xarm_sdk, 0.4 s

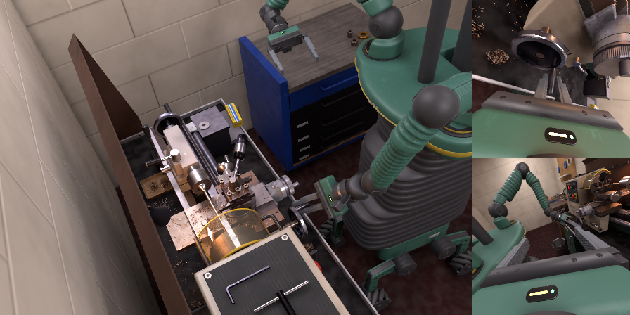R 367 -216 1140, 4 98 -19, 99 -6 -9, 110. L 549 155 914, 68 -44 -59, 7 -76 64, 17. Base. Camera 853 905 2068, -13 -66 -74, -93 34 -14
right.set_servo_cartesian([366.7, -215.5, 1140.4, -155.7, -78.0, 62.9])
right.set_gripper_position(850)
left.set_servo_cartesian([548.7, 155.1, 913.8, 132.5, -29.3, 33.3])
left.set_gripper_position(133)
base.move(0.0, 0.0, 0.0)

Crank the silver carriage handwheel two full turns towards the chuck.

right.set_servo_cartesian([365.4, -216.8, 1140.2, -156.1, -78.1, 63.3])
left.set_servo_cartesian([543.8, 197.8, 960.2, 132.5, -29.5, 33.3])
left.set_gripper_position(0)
base.move(0.0, -0.1, 0.0)
